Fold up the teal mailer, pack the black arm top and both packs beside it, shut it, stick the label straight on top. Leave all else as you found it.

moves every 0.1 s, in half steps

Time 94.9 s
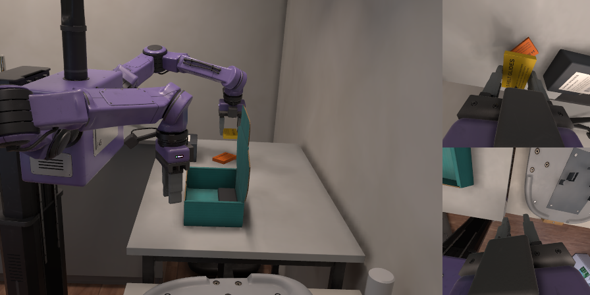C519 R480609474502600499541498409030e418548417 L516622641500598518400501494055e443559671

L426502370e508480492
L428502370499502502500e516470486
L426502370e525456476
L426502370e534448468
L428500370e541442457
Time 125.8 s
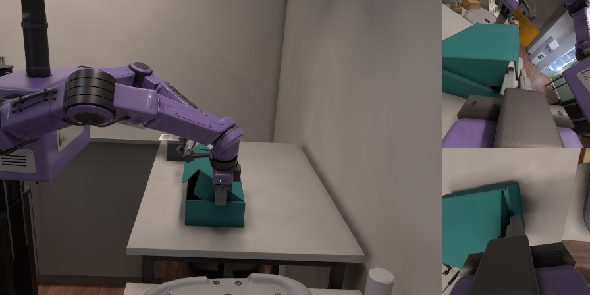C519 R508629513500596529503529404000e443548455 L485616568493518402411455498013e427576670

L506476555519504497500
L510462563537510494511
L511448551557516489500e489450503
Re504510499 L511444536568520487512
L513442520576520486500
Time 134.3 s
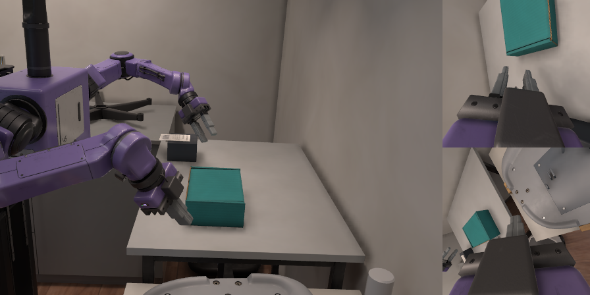C519 R490610451551581529469549418000e383584413 L499610592551571451432568527034e410567677

hold
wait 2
B498500507
B495500520
R499500502 B492500538
L497498503 B489499553
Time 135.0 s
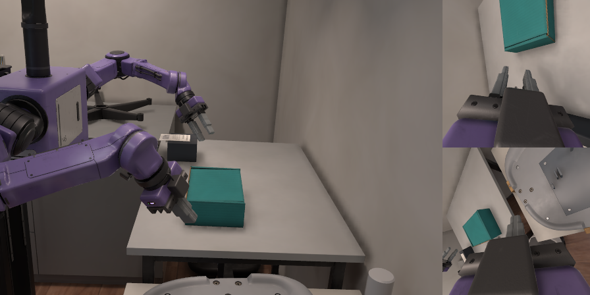C519 R493611456550581532472549417000e387584414 L495610598553571454431568524034e403567679

R498498506 L496500505 B486499566
L496500505 B483499574
R499500502 B482499578
B482499579
R500500500 B483499576
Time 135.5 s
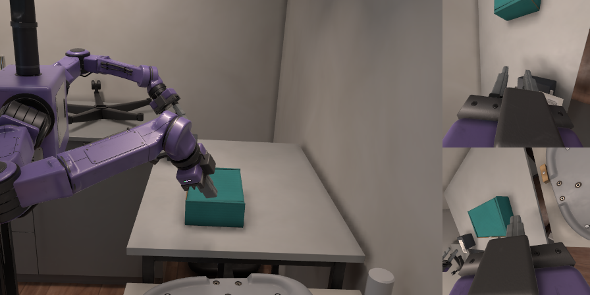C519 R503610490541581542493549413000e412584422 L471610627563571468427568507034e361568683

B485499570
B487499559
R501500498 B490499545
L502500499 B493500528
R502500494 L503500497
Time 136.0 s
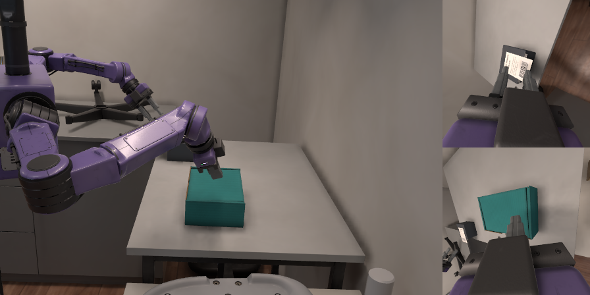C519 R506610515532581549509549413000e429583432 L449610644568571480427568493034e330568679

R502502494 L505500497
hold
hold
L500500500
hold
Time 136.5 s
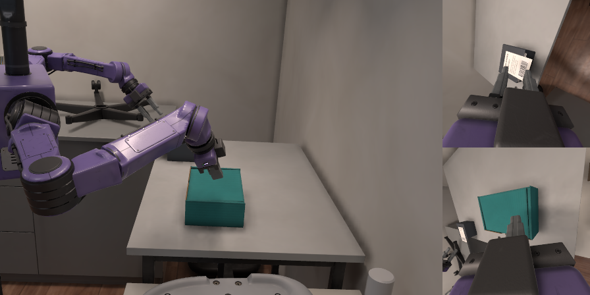C519 R506611515532581549510549413000e428584432 L448610644568571481427568493034e330567679

hold
hold
L495532505502504486500
L491566510502506471500
L498602516503508459500
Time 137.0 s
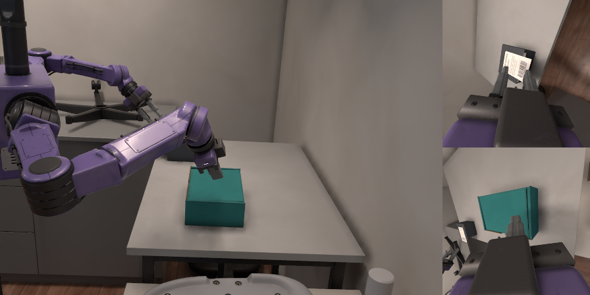C519 R506611515532581549510549413000e428584432 L448614645572567480431572494034e328570679

L512610518504508455500
L530586510503508468500
L540550505
L537516500
L527500501501500498494
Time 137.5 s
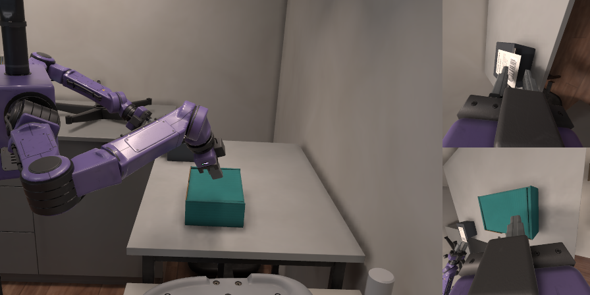C519 R506611515532581549510549413000e428584432 L453629647583552477447585498034e331573680

L514492502
L504488501
hold
hold
hold
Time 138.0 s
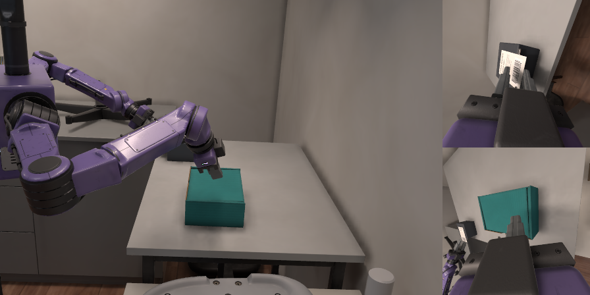C519 R506611515532581549510549413000e428584432 L455628647583551477447585498028e333572680

L500500500500500500472
hold
hold
hold
L501510502
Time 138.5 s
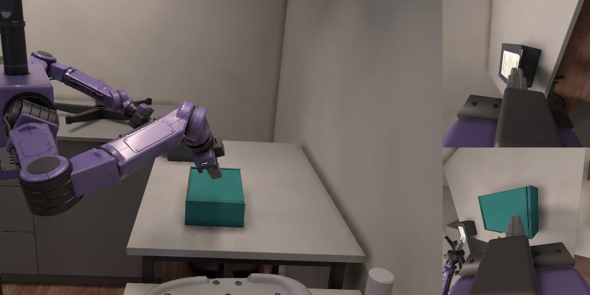C519 R505610515532581549510549413000e428584432 L455626647584550477449586498001e332572680

L504500501
L506484502
L512460501
L516432502
L521400498
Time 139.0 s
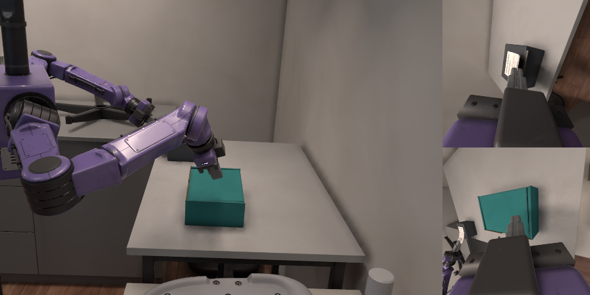C519 R506611515532581549510549413000e428584432 L456621647583551477447585498000e332570680

L525386486
L535398454
L549426420500502500500e569444498
L561464392e599442496
L567484377500502500500e617452490
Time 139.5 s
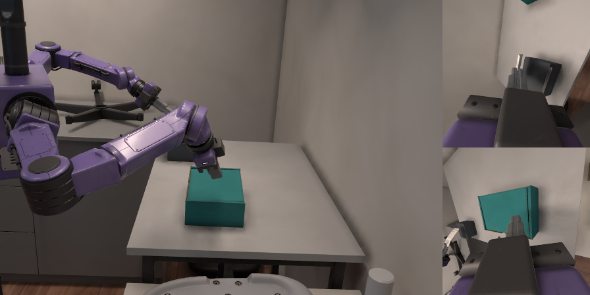C519 R505611515532581549510549413000e428584432 L464603637583551477447585498000e341561679

L568498371e625464484
L566500371e629476475
L564502370499502498500e629486467
L566500371e628490458
L566500371e626494449
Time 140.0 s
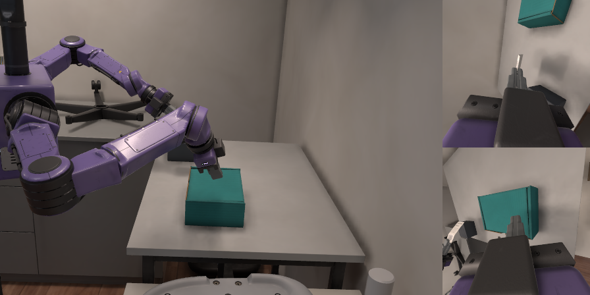C519 R506611515532581549510549413000e428584432 L477603611582551476447585499000e367555674

L566500371500502500500e623494438
L566500371e619498429
R503502505 L566500371500502500500
R520508524 L564502372500502500500
R538516550500502500500 L562504372
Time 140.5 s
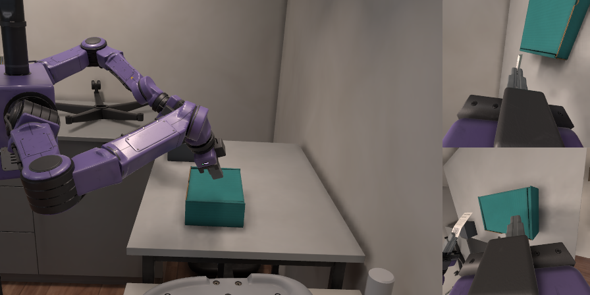C519 R506611515532581549510549413000e429583432 L489603587582552475447585499000e391554659

R549520563e556390536 L552506369e589510402
R547518563 L541510366501502498500
R532512544 L523512361
L511514362
R505500505 L504512381
